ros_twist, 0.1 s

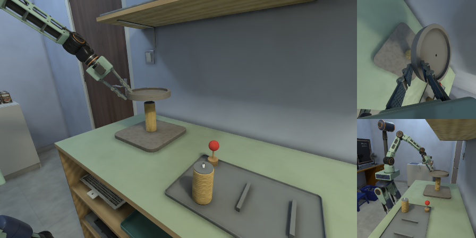R 574 29 1078, 51 -38 -77, 64 -44 64, 28. Base. Camera 96 -641 1232, 75 56 -35, 59 -80 -1

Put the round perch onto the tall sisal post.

twist: {linear: {x: 0.004, y: 0.006, z: -0.023}, angular: {x: 0.00, y: 0.00, z: 0.00}}
gripper: {position: 0.000}
cmd_vel: {linear: {x: 0.000, y: 0.000}, angular: {z: 0.00}}
